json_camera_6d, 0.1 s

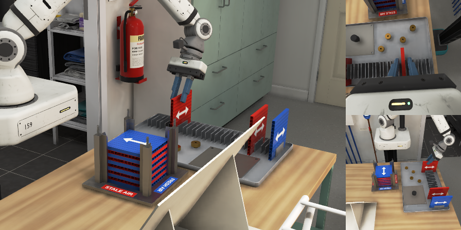R 18 -53 1642, -28 95 -12, -87 -20 45, 23. Base. Camera 643, 3 -94 -35
{"arm": {"position": [0.018, -0.053, 1.642], "rotation": [-0.404, -0.227, -0.886, -0.872, -0.197, 0.448], "gripper": 0.023}, "base": [0.000, 0.000, 0.000]}

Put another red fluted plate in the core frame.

{"arm": {"position": [0.018, -0.052, 1.643], "rotation": [-0.405, -0.225, -0.886, -0.872, -0.196, 0.448], "gripper": 0.023}, "base": [0.000, 0.000, 0.000]}
